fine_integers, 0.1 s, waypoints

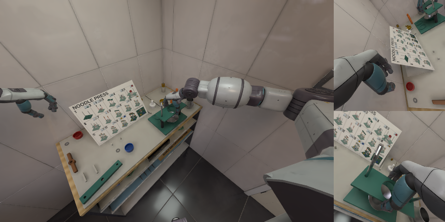R 661 -201 978, 0 0 -100, 87 49 0, 84, tips 21 7 153, 34 111 155, 9 111 155. L 658 467 1133, 13 16 -98, -76 65 1, 31, tips 22 -32 153, 34 -83 154, 9 -84 155. Base. Head -15 46. Camera 121 -21 1540, 67 -18 -72, -26 -97 0
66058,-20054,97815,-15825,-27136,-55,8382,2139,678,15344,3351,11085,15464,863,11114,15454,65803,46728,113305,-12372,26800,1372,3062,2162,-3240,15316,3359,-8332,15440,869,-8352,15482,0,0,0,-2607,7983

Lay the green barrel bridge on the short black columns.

66063,-20054,95215,-15803,-27100,-46,6967,2332,3770,15107,3270,9414,15429,816,9558,15293,65799,46708,113349,-12373,26795,1363,3187,2179,-3245,15318,3402,-8368,15492,965,-8332,15501,6,-68,5,-2559,7990
